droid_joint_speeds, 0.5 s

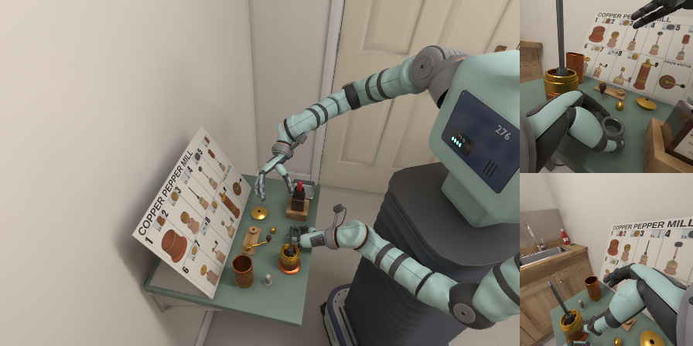R joints 17 50 -26 104 94 -42 43, 457 -164 1033, -7 82 -57, 100 9 0, 70, tips 12 -2 104, 20 80 106, 5 81 105. L joints 21 3 -63 75 -26 -46 150, 403 -134 867, 28 -77 -57, -94 -34 0, 24, tips 13 -13 105, 13 -63 106, 5 -37 62. Torso joints 390. Base. Camera 595 397 1686, -12 -70 -70, -98 20 -3

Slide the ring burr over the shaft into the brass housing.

[0.00, 0.00, 0.00, 0.00, 0.00, 0.00, 0.00, 0.13, 0.000, 0.000, 0.000, 0.000, 0.000, 0.000, 0.000, 0.000, 0.000, 0.00, 0.00, 0.00, 0.00, 0.00, 0.00, 0.00, 0.92, 0.002, -0.032, -0.007, 0.004, 0.030, -0.008, -0.002, 0.000, -0.010, 0.000, 0.000, 0.000, 0.000]
